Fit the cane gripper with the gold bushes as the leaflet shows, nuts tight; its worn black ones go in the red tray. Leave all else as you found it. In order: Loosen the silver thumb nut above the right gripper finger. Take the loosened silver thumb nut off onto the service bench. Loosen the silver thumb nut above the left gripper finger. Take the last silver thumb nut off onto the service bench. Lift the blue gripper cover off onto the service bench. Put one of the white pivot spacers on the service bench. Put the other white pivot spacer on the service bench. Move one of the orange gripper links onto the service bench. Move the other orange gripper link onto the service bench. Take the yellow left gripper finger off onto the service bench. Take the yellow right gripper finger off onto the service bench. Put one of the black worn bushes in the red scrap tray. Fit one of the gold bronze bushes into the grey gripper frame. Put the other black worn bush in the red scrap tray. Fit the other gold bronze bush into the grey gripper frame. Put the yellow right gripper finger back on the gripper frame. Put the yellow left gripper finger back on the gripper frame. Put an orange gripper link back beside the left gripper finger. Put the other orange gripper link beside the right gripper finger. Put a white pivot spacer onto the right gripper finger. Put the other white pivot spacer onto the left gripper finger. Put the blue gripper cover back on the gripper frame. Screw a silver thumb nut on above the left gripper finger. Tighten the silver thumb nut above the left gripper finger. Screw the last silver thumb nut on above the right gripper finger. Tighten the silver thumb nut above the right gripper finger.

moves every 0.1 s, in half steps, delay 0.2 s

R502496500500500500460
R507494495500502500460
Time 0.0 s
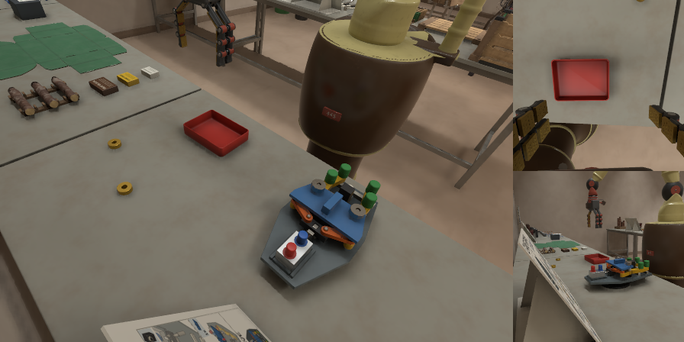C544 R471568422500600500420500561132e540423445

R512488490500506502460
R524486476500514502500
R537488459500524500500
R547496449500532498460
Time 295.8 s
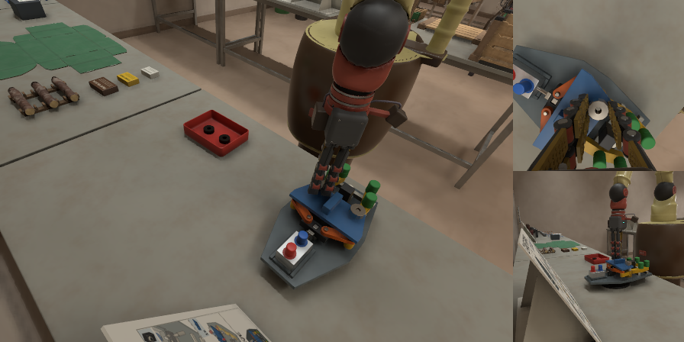C544 R540594345500600500519500598028e558436397

R500498502500598500500
R500498502500596500500
R500496502500596500500
R500496502500596500500
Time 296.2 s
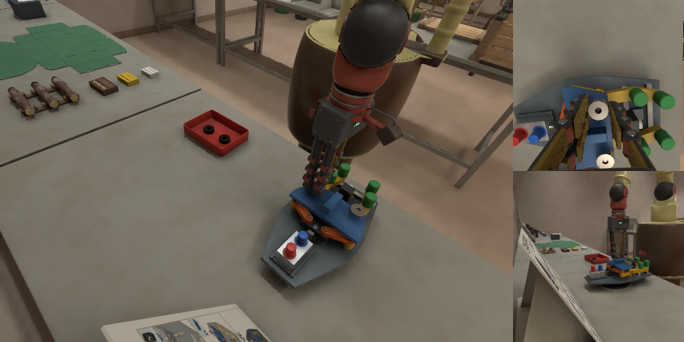C544 R540594345500600500579500561028e558436397

R500496502500588500514
R499496504500556500508
hold
hold
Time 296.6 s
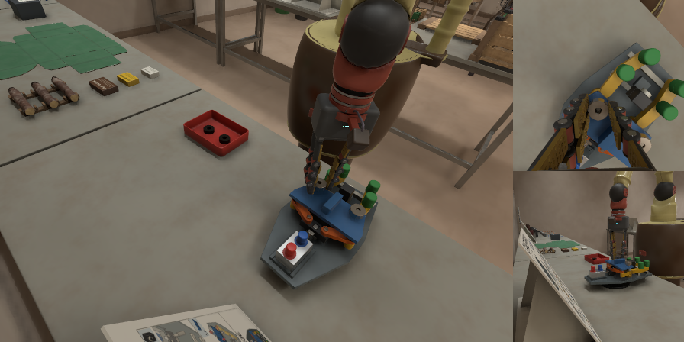C544 R540594345500600500600500495028e558436397

hold
hold
R500498502498492500500
R500498502498454500500
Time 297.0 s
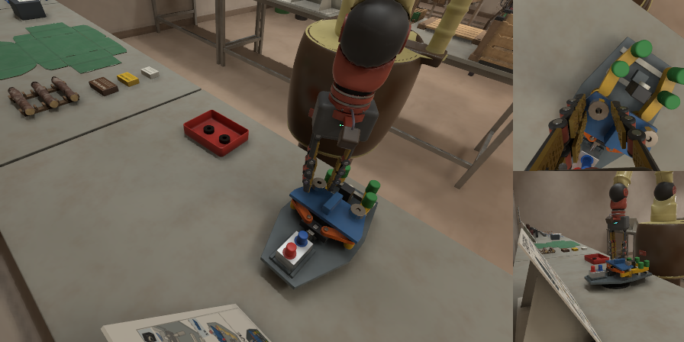C544 R540594345500600500599500487036e558436397

R499496504500414500500
R499496504500394500500
R499496504500390500500
R499498504500388500500
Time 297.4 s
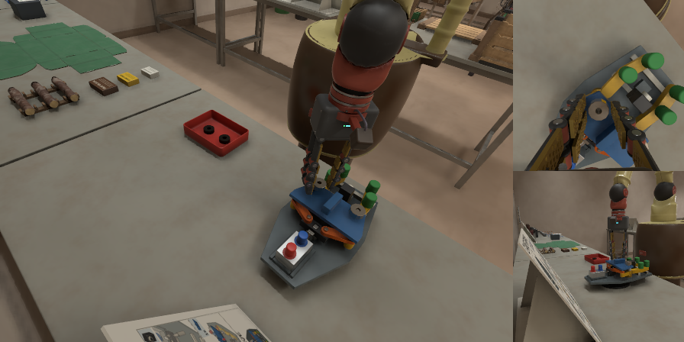C544 R540594345500600500598500520036e558436397

R500496502500388500500
R500496502500390500500
R500496502500390500500
R499498504500390500500
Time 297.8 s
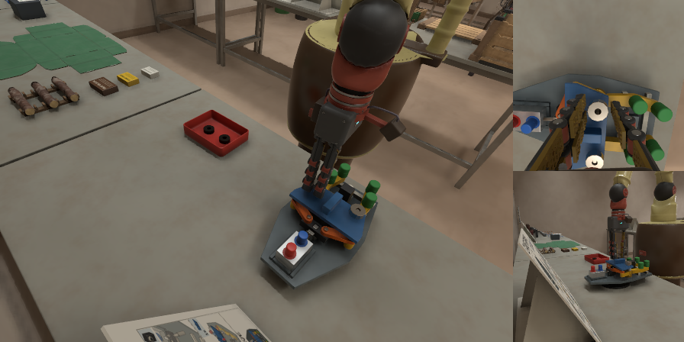C544 R540594345500600500560500580036e558436397

R499498504500390500500
R500496502500390500500
R500496502500390500500
R500496502498390500500
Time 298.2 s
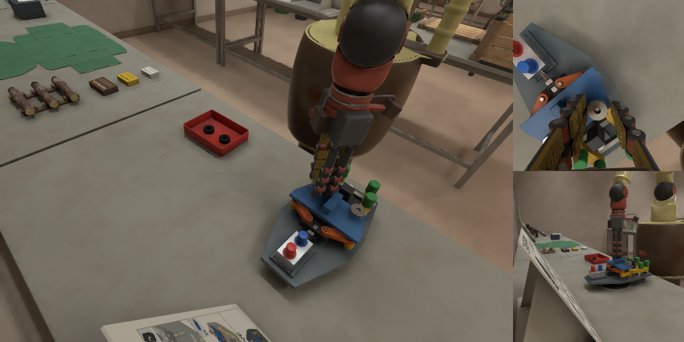C544 R540594345500600500471500596036e558436397

R499498504498390500500
R499496504500390500500
R500496502500390500500
R500496500500388500500
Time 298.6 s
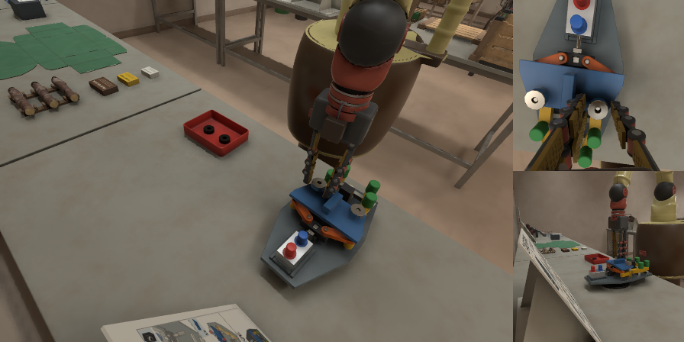C544 R540594345500600500410500544036e558436398

R500498502500388500500
R499498504500390500500
R499498504498390500500
R500496502498390500500
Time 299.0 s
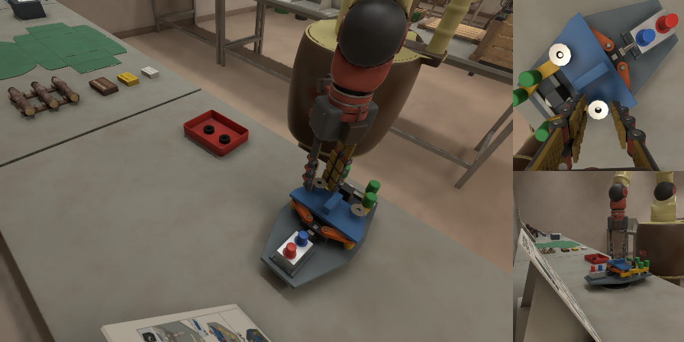C544 R540594345501600500407501462036e558436397

R500496502500390502500
R502496500500390502500
R502496502498398500500
R500496502498436500500
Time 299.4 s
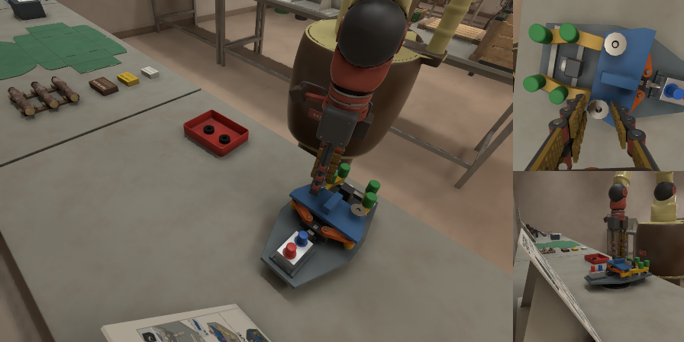C544 R539594345500600500465500406036e558436397

R499498504500476500500
hold
R500496502500502500481
hold
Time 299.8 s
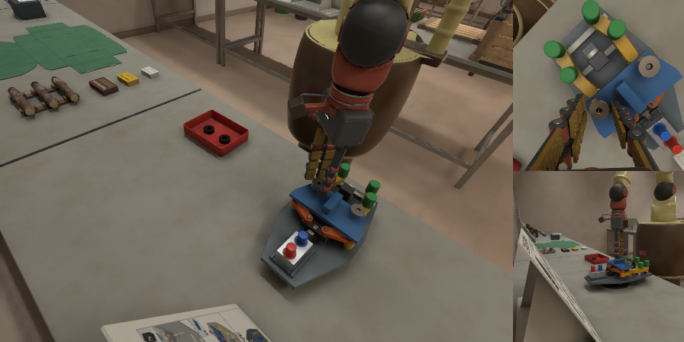C544 R540594345500600500514500401036e558436397

R500496502
hold
hold
hold
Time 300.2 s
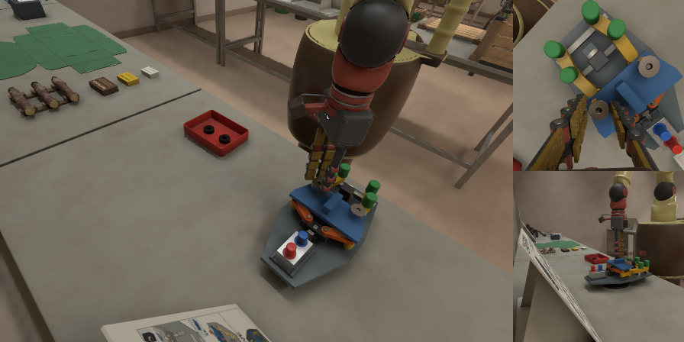C544 R540594345500600500514500401032e558436397

hold
hold
hold
hold
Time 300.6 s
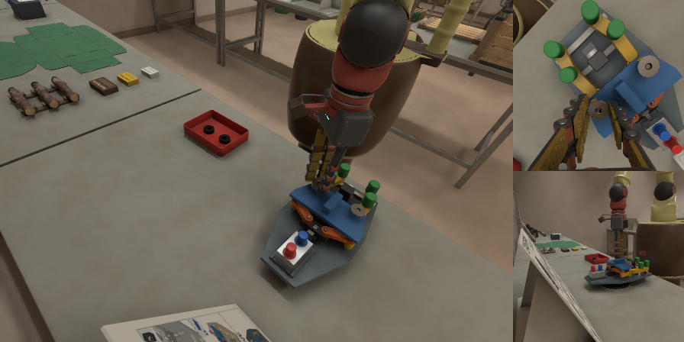C544 R540594345500600500514500401028e558436397

hold
hold
R501496506
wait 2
R501496506500546500500
R501496506500592500500
